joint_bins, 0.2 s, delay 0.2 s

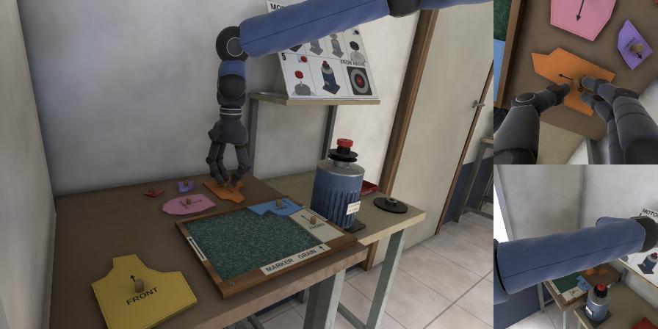R joints 94 34 -115 81 -69 7 135, 875 -278 37, 0 0 -100, 100 5 -1, 18, tips 0 -21 177, 15 20 178, -15 20 178. Torso joints 727. Camera 383 280 337, 57 -75 -32, -78 -62 6

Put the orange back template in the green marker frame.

128 128 128 128 128 128 128 6 128 131 128 128 126 128 128 126 128 128
